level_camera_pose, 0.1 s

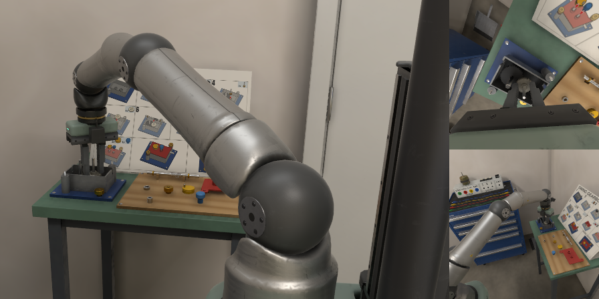R -297 455 1202, 0 100 0, 85 0 52, 23. Base. Camera 502, 1 31 95, 100 -4 0
R426614550500600500585500552023 B500500500

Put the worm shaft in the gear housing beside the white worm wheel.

R426610550500600500585500552028
